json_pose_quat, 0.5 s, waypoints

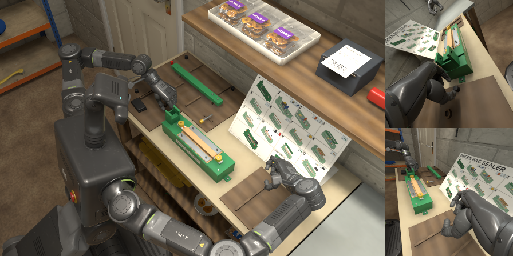R 525 -305 949, -29 44 -85, 63 76 18, 21, tips 16 22 106, 17 72 108, 6 43 74, -10 40 66, -22 39 59. L 422 212 848, 6 -13 -99, -42 90 -14, 15, tips 15 -26 125, 15 -68 126, 7 -44 74, -10 -40 66, -21 -39 59. Base. Camera -15 -746 2000, 32 55 -77, 86 -51 0
{"right": {"position": [0.525, -0.305, 0.949], "rotation": [0.213, -0.305, -0.913, -0.169], "gripper": 0.021, "thumb": [0.016, 0.022, 0.106], "index": [0.017, 0.072, 0.108], "middle": [0.006, 0.043, 0.074], "ring": [-0.010, 0.040, 0.066], "little": [-0.022, 0.039, 0.059]}, "left": {"position": [0.422, 0.212, 0.848], "rotation": [0.014, -0.216, 0.974, -0.069], "gripper": 0.015, "thumb": [0.015, -0.026, 0.125], "index": [0.015, -0.068, 0.126], "middle": [0.007, -0.044, 0.074], "ring": [-0.010, -0.040, 0.066], "little": [-0.021, -0.039, 0.059]}, "base": [0.000, 0.000, 0.000]}

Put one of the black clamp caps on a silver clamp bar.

{"right": {"position": [0.524, -0.303, 0.949], "rotation": [0.213, -0.309, -0.911, -0.170], "gripper": 0.020, "index": [0.016, 0.072, 0.107], "middle": [0.006, 0.044, 0.073], "little": [-0.021, 0.039, 0.060]}, "left": {"position": [0.421, 0.211, 0.819], "middle": [0.006, -0.044, 0.074], "little": [-0.022, -0.039, 0.059]}}
